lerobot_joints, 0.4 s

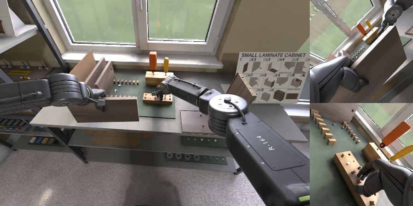R joints 77 -1 -103 35 75 -37 28, 694 15 792, 0 0 -100, 94 34 0, 20, tips 12 23 104, 20 55 105, 5 56 105, -8 34 55, -18 33 50. L joints 107 70 -111 133 56 -66 71, 461 235 953, 0 0 -100, -100 2 0, 9, tips 15 -28 103, 18 -50 106, 4 -49 105, -10 -53 101, -25 -52 93. Torso joints 680. Base. Head 4 47. Camera 134 8 1349, 68 5 -73, 7 -100 0
{"right_j1.pos": 76.5, "right_j2.pos": -1.2, "right_j3.pos": -103.3, "right_j4.pos": 35.2, "right_j5.pos": 74.9, "right_j6.pos": -37.0, "right_j7.pos": 28.4, "right_grip.pos": 24, "right_thumb_x.pos": 12.2, "right_thumb_y.pos": 23.2, "right_thumb_z.pos": 104.3, "right_index_x.pos": 20.1, "right_index_y.pos": 55.3, "right_index_z.pos": 105.3, "right_middle_x.pos": 5.3, "right_middle_y.pos": 55.5, "right_middle_z.pos": 105.4, "right_ring_x.pos": -8.2, "right_ring_y.pos": 33.6, "right_ring_z.pos": 55.3, "right_little_x.pos": -17.5, "right_little_y.pos": 32.9, "right_little_z.pos": 50.0, "left_j1.pos": 107.3, "left_j2.pos": 69.8, "left_j3.pos": -111.2, "left_j4.pos": 132.7, "left_j5.pos": 55.9, "left_j6.pos": -66.5, "left_j7.pos": 70.6, "left_grip.pos": 11, "left_thumb_x.pos": 15.5, "left_thumb_y.pos": -27.9, "left_thumb_z.pos": 103.4, "left_index_x.pos": 17.8, "left_index_y.pos": -49.7, "left_index_z.pos": 105.8, "left_middle_x.pos": 3.7, "left_middle_y.pos": -48.6, "left_middle_z.pos": 105.5, "left_ring_x.pos": -9.7, "left_ring_y.pos": -53.4, "left_ring_z.pos": 101.5, "left_little_x.pos": -25.3, "left_little_y.pos": -52.5, "left_little_z.pos": 92.9, "t1.pos": 679.6, "forward.pos": 0.0, "left.pos": 0.0, "turn_left.pos": 0.0, "pan.pos": 4.0, "tilt.pos": 47.0}

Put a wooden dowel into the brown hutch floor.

{"right_j1.pos": 76.5, "right_j2.pos": -1.1, "right_j3.pos": -103.3, "right_j4.pos": 35.2, "right_j5.pos": 74.8, "right_j6.pos": -37.0, "right_j7.pos": 28.5, "right_grip.pos": 12, "right_thumb_x.pos": 12.2, "right_thumb_y.pos": 28.2, "right_thumb_z.pos": 104.3, "right_index_x.pos": 20.1, "right_index_y.pos": 50.3, "right_index_z.pos": 105.3, "right_middle_x.pos": 5.3, "right_middle_y.pos": 50.5, "right_middle_z.pos": 105.4, "right_ring_x.pos": -8.2, "right_ring_y.pos": 33.7, "right_ring_z.pos": 54.7, "right_little_x.pos": -17.3, "right_little_y.pos": 32.9, "right_little_z.pos": 50.0, "left_j1.pos": 107.5, "left_j2.pos": 69.8, "left_j3.pos": -111.2, "left_j4.pos": 132.8, "left_j5.pos": 56.1, "left_j6.pos": -66.6, "left_j7.pos": 70.5, "left_grip.pos": 0, "left_thumb_x.pos": 20.8, "left_thumb_y.pos": -73.6, "left_thumb_z.pos": 68.5, "left_index_x.pos": 15.6, "left_index_y.pos": -18.6, "left_index_z.pos": 87.3, "left_middle_x.pos": 4.3, "left_middle_y.pos": -32.0, "left_middle_z.pos": 95.7, "left_ring_x.pos": -9.9, "left_ring_y.pos": -53.6, "left_ring_z.pos": 101.6, "left_little_x.pos": -25.2, "left_little_y.pos": -52.8, "left_little_z.pos": 92.9, "t1.pos": 679.7, "forward.pos": 0.0, "left.pos": 0.1, "turn_left.pos": 0.0, "pan.pos": 4.0, "tilt.pos": 46.9}
